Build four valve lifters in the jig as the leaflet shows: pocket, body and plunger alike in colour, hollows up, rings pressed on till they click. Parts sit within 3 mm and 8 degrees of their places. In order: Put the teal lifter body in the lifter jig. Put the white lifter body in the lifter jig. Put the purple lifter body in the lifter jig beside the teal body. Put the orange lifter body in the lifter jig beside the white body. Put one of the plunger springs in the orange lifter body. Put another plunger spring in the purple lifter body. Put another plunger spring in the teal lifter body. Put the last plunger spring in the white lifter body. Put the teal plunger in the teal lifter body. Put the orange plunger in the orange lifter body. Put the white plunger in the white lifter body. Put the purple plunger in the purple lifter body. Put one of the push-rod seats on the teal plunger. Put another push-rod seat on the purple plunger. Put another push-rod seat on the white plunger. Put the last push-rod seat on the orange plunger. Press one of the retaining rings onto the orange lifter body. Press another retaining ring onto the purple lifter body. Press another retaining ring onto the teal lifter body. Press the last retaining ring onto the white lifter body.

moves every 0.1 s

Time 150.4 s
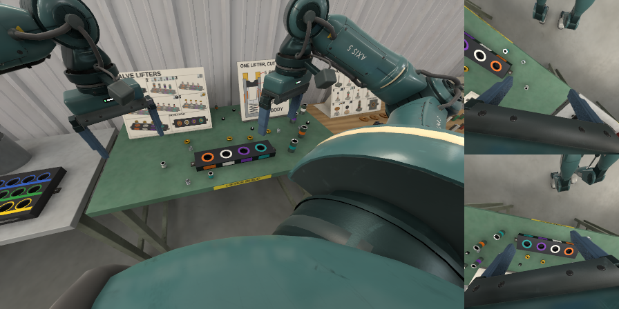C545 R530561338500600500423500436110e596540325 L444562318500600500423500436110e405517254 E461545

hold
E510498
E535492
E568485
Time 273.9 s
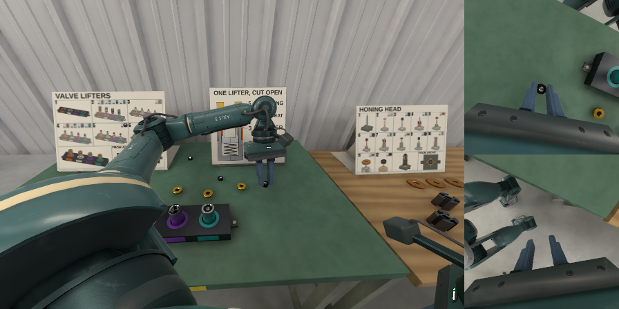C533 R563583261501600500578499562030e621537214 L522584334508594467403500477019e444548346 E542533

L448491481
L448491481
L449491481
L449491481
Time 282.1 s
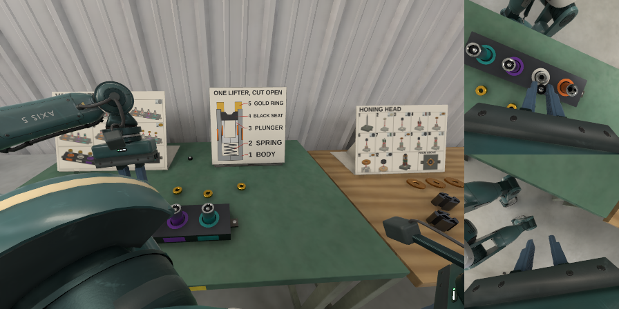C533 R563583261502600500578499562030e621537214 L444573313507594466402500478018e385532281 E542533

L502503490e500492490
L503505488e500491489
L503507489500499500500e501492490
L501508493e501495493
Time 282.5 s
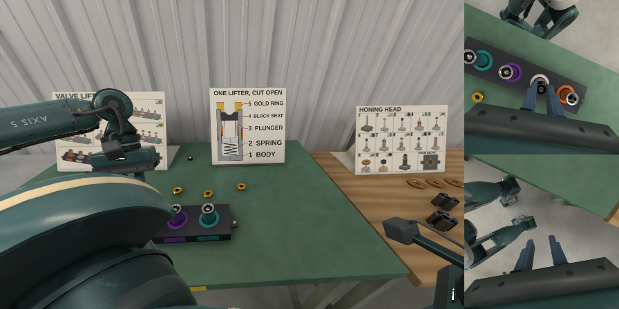C533 R563584260502600500578499562030e621537214 L445576309507594466403499477018e385528277 E542533

L500507496
L500507499
L500506500
L500505500
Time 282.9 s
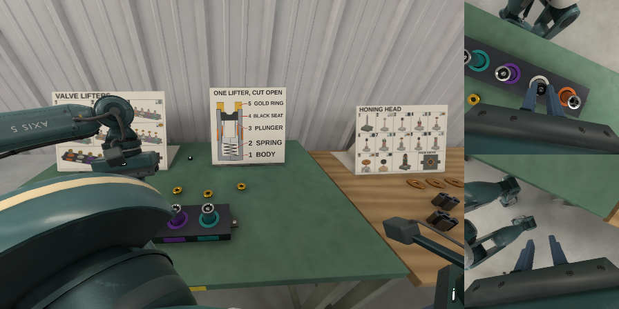C533 R563584261502600500578499562030e621537214 L445579308508594466403499477018e385528276 E542533

L500504500
L500503500
hold
hold
L500501500500500500514
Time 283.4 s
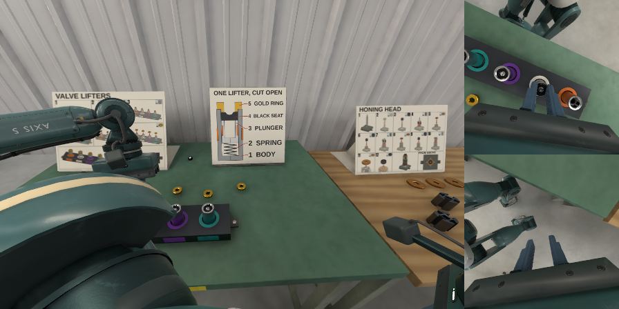C533 R563584261502600500578498562030e621537214 L445579308508594466403500477018e385528276 E542533

L500501500500500500512
hold
hold
L501498504500501500500
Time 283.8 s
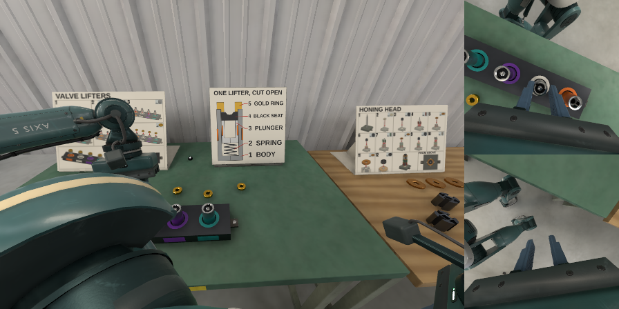C533 R563584261502600500578499562030e621537214 L445579308508594466403500477030e385528276 E542533

L502495512500503500500
L503495525501505501500
L504501539501507501500
L505507548501509500512
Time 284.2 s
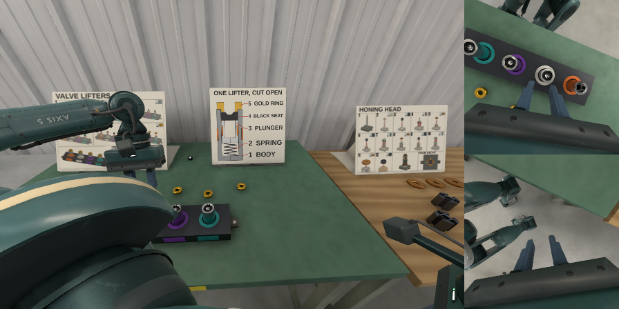C533 R563584261502600500578498562030e621537214 L446578318505594466401499484030e387529287 E542533

L506509552502510500500
L506508553503510500500
L507508554502510500500
L506507554502511500500
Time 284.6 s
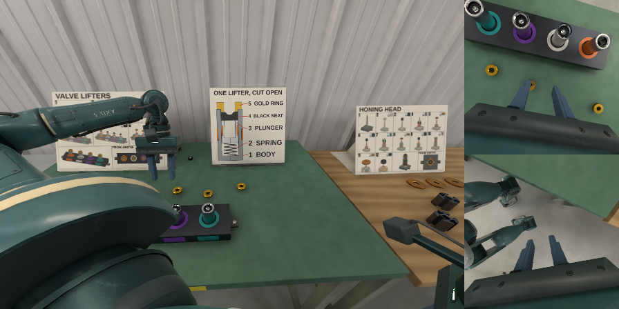C533 R563584261502600500578498562030e621537214 L449582340500595468400500498042e393534307 E542533

L506507555503511500500
L506506554503510500500
L507506554502510500500
L507506554502510500500
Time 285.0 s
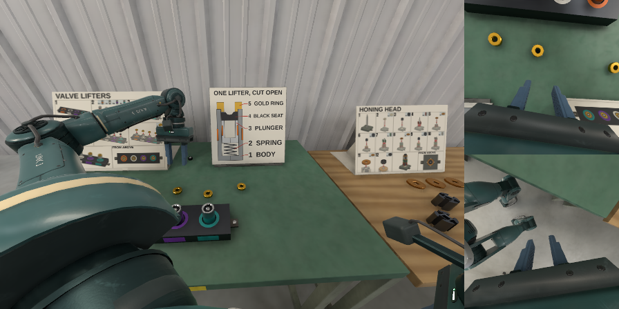C533 R563584261502600500578498562030e621537214 L451585363496595470401500513042e405543323 E542533

Re499500500 L507506553503510500500e535515531
L506506548503510500500e533507527
L504504541503508500500e529500522
L501503529502506501500e521498514
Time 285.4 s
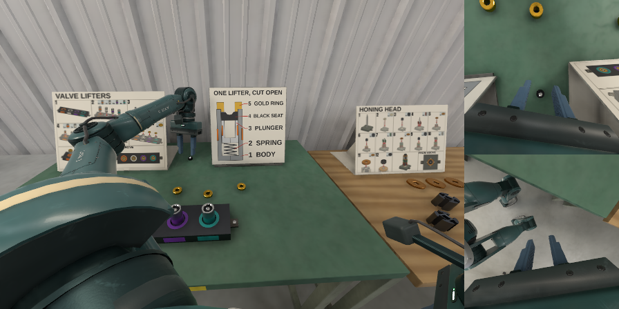C533 R563584260502600500578498562030e621537214 L454587383493596473404500526042e419547335 E542533

L500501515
hold
hold
hold
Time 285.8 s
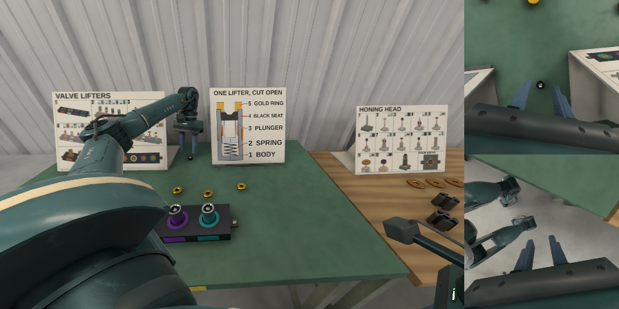C533 R563583261502600500578498562030e621537214 L454588387491596474404499529042e422547337 E542533

L499507500
L499514500500500500494
L500517500
L500516500500500500490
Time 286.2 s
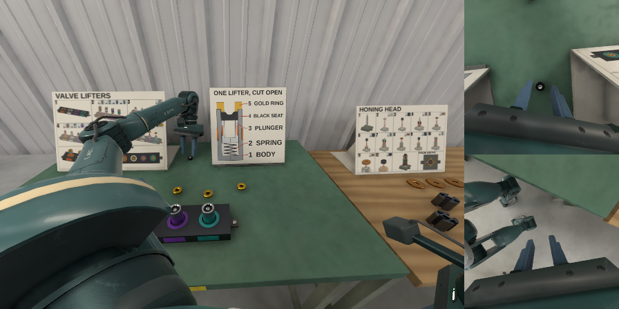C533 R563583261502600500578499562030e621537214 L454591387491596474404499529036e421548336 E542533

L500512500
L500507500
L500503500
L500501500
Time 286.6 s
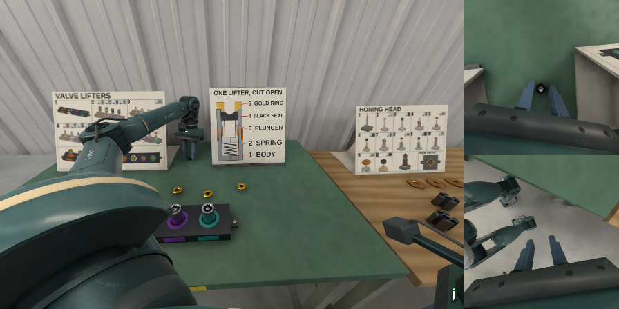C533 R563584261502600500578499562030e621537214 L454596387491596474404499529029e421548336 E542533

hold
L500500500500500500471
hold
hold
hold
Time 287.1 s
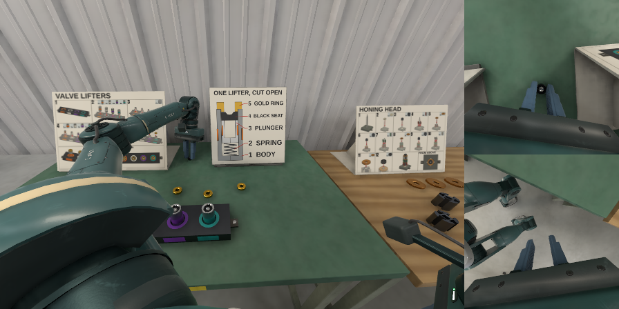C533 R563584261502600500578499562030e621537214 L454596387491596474404499529019e421548336 E542533

hold
hold
L500491496
L500482489
L498480476
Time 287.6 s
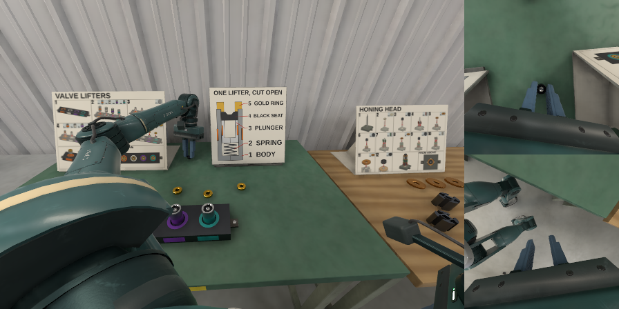C533 R563584260502600500578499562030e621537214 L454592385491596475404499529019e419547335 E542533

L496484464
L493487456
L489488453
L484489452
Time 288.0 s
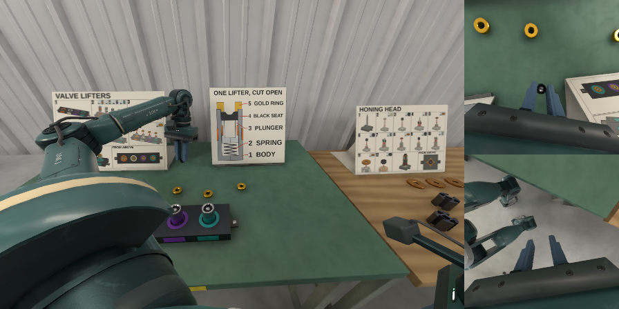C533 R563584261502600500578499562030e621537214 L452587370491596475404499529019e407544325 E542533

L480489453
L478489454
L478490454499500499500
L479490454e476484456
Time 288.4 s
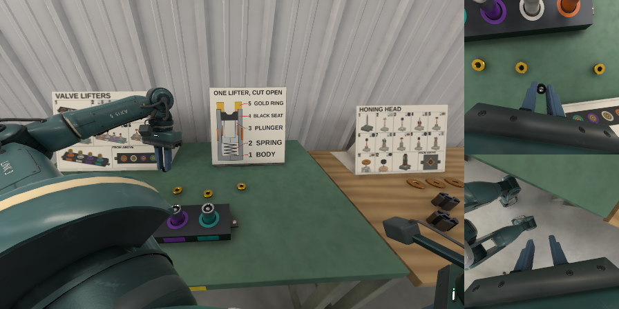C533 R563584261502600500578499562030e621537214 L442582348492596475404499529019e394539309 E542533

L479490454e480474452
L480489453e485465447
L480489453e490466444
L480489454
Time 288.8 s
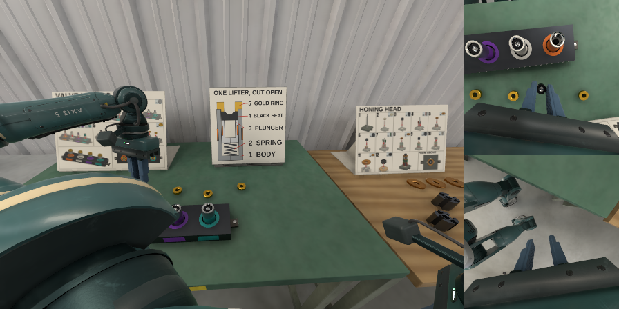C533 R563584260502600500578499562030e621537214 L434577328492596475404499529019e387527287 E542533

L480490456
L483492462
L487493471
L493496484
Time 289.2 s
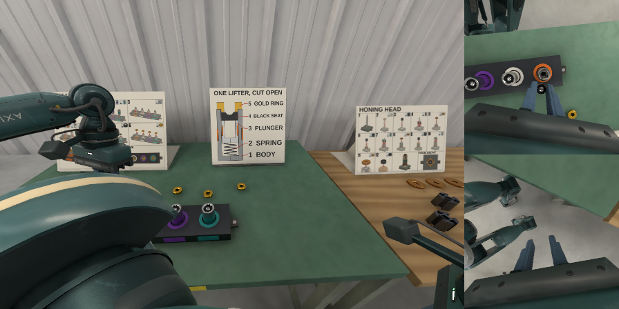C533 R563584261502600500578499562030e621537214 L427574313492596475404500529019e386525266 E542533

hold
hold
L500500500
L499500499
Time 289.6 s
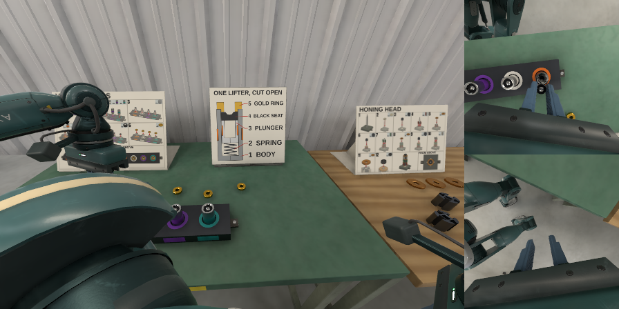C533 R563584260502600500578499562030e621537214 L426573311492596474404500529019e386525265 E542533

L498502496
L498503493
L498505492
L498507493
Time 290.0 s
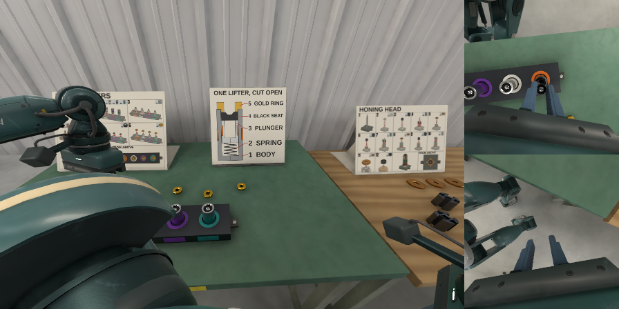C533 R563584261502600500578499562030e621537214 L425574309492596474404500529019e386526261 E542533

L498508495
L499507497
L500506499
L500506500
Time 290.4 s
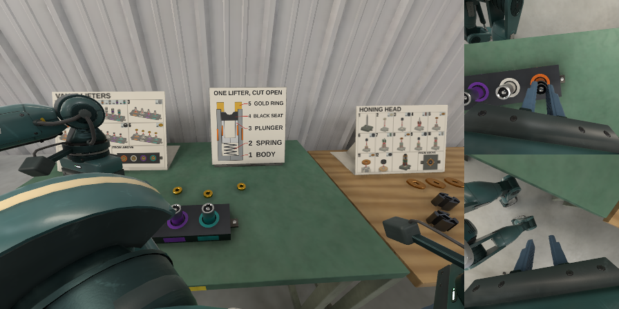C533 R563584261502600500578499562030e621537214 L425578307492596474404500529019e386527259 E542533

L500506500
L500505500
hold
L500501500
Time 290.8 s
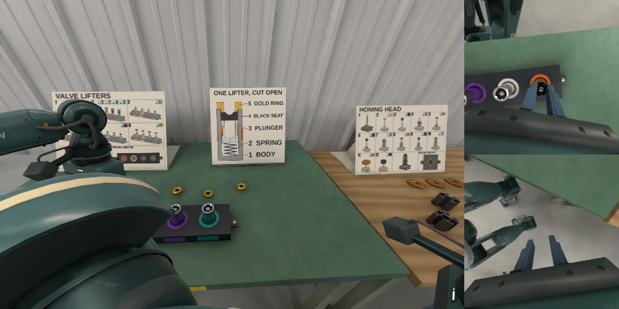C533 R563584261502600500578499562030e621537214 L425580307492596474404500529019e386527259 E542533

hold
hold
L500500500500500500515
L500500500500500500511
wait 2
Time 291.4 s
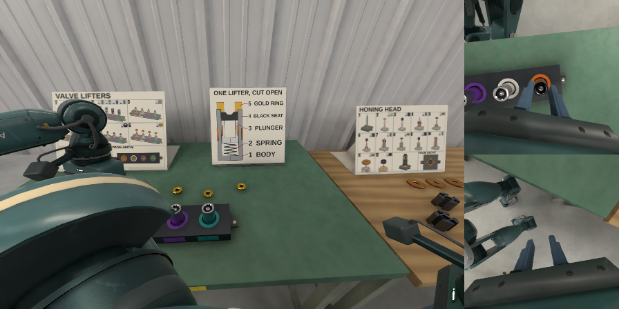C533 R563584261502600500578499562030e621537214 L425580307492596474404500529030e386527259 E542533

L498497504
L496492510500498500500
L490493521500495500500
L483502533500491501500
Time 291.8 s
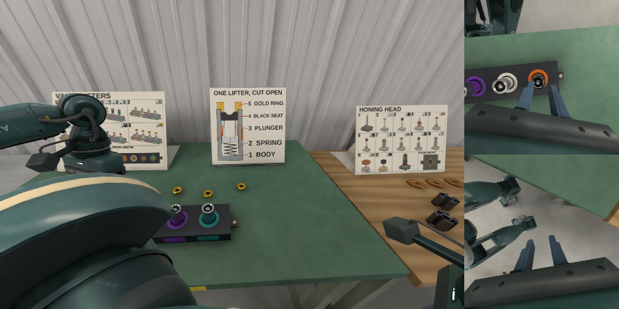C533 R563584261502600500578499562030e621537214 L423577312493596474403500526030e386526263 E542533

L477510541500489500522
L473515543500488500500
L471516543500488500500
L471515544500488501500
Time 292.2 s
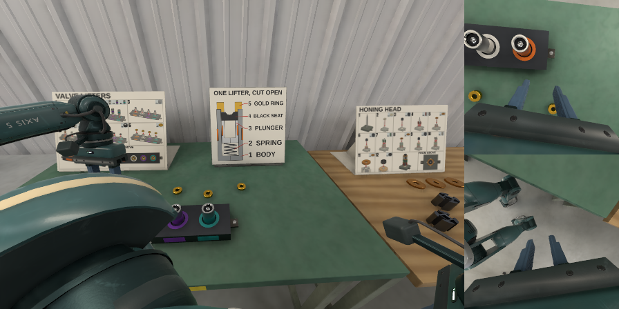C533 R563584261502600500578498562030e621537214 L412583329498596473400500509051e386526274 E542533

L474513541501489501500
L479510534501491501500
L485506522501494501500e501508516
L493503510501497500500e500506506
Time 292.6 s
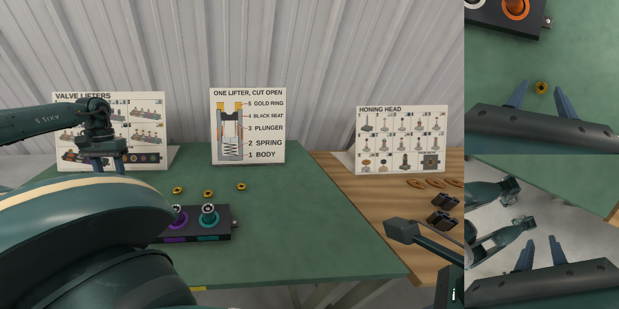C533 R563584260502600500578498562030e621537214 L403587343501596472400499496052e386529285 E542533

hold
L500500500
hold
L500504500
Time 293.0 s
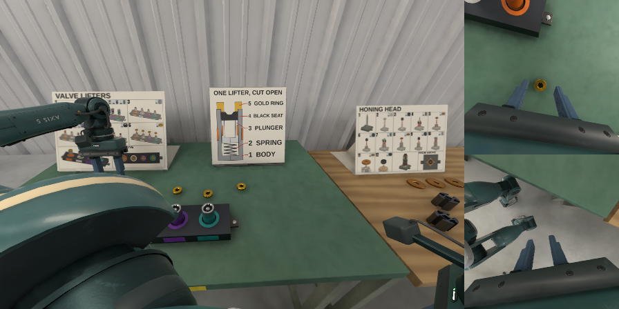C533 R563583261502600500578499562030e621537214 L403587344501596473400500495052e386529285 E542533

L500511500
L500516500500500500494
L500517500
L500514500500500501491
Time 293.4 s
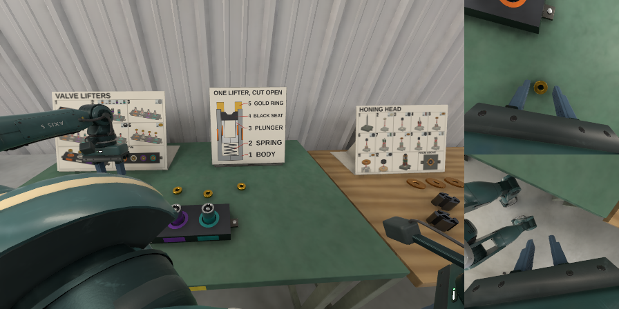C533 R563583261502600500578499562030e621537214 L403593344501596473400500495046e386530285 E542533

L500510500
L500505500
L500502500
L500501500
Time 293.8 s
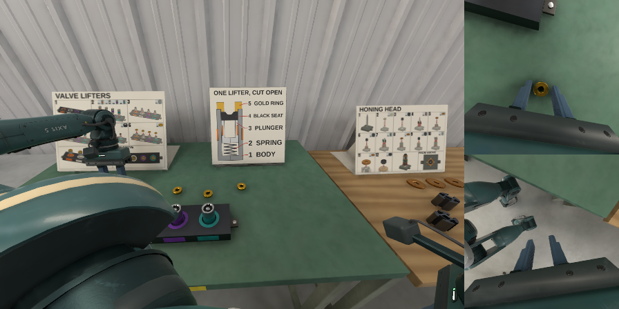C533 R563583261502600500578499562030e621537214 L402596344500596473400499495039e386530286 E542533

L500501500500500499461
hold
hold
hold
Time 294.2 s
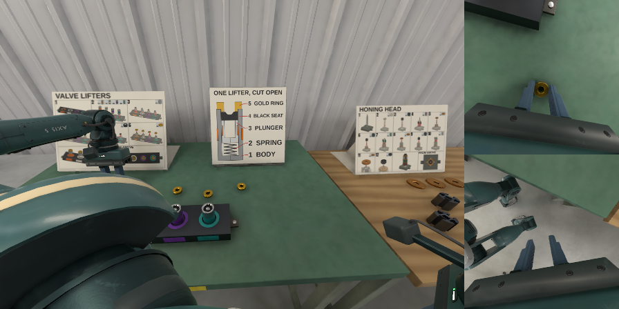C533 R563583261502600500578499562030e621537214 L402596344501596473400500495028e386530286 E542533

hold
hold
L503489497
L507480491500501501500
L515477479500504501500
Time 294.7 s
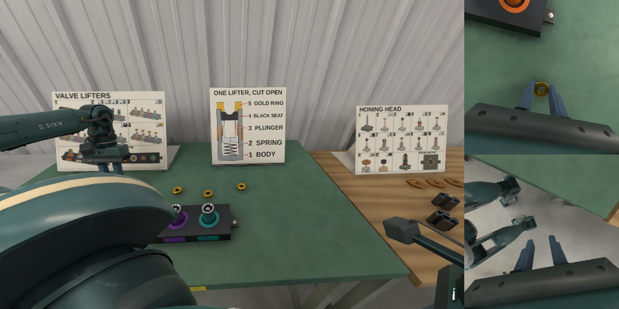C533 R563583261502600500578499562030e621537214 L405590341500596473400499496028e386529284 E542533

L523479469500505500500
L527479463500506499500e497496471
L529478461499506499500e498498473
L529476460499506500500e500497476
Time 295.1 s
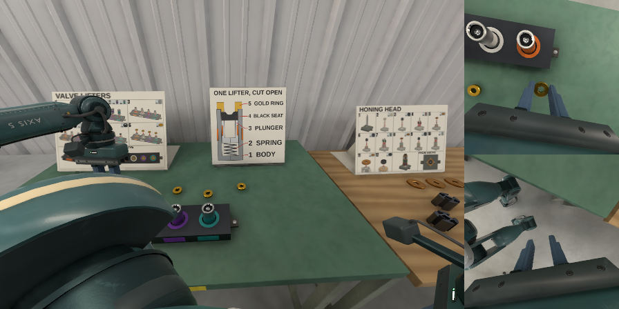C533 R563583260502600500578499562030e621537214 L416581326498596474400499505028e386526273 E542533

L528477461499506500500
L524480467499505499500
L519485475499504499500
L511492486
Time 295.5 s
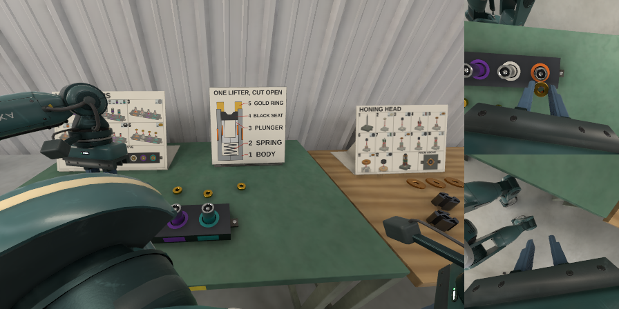C533 R563583261502600500578499562030e621537214 L425573313496596474401499512028e386525265 E542533

L504497495
hold
hold
L500501495
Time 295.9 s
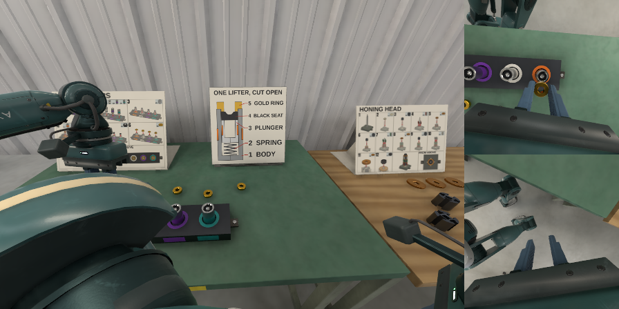C533 R563583261502600500578499562030e621537214 L426573313496596473401499512028e386525265 E542533

L499503489
L499506487
L499507489
L499507493
